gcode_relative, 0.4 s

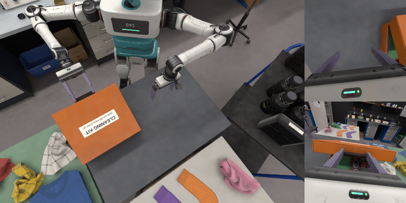R 537 -207 1069, 76 57 -32, 60 -80 0, 90. L 452 210 1012, 9 -11 -99, 60 -79 14, 128. Base. Camera 863 147 1849, -39 1 -92, -8 100 5

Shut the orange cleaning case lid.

T1 G91 G1 X-14.0 Y-11.4 Z-38.8 A0.8 B-1.1 C0.0 S79.9
